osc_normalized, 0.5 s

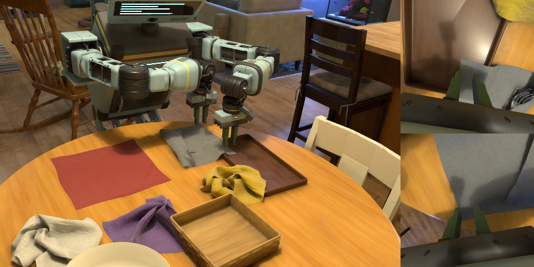R 339 131 34, 1 1 -100, -1 -100 -1, 24. L 547 125 45, 1 0 -100, -1 -100 0, 22. Base. Camera 1532 -611 717, -75 47 -47, 51 86 5

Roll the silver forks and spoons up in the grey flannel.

[-0.003, 0.016, -0.123, 0.000, 0.000, 0.000, 0.56, 0.004, -0.015, -0.158, 0.000, 0.000, 0.000, 0.61, 0.000, 0.000, 0.000]
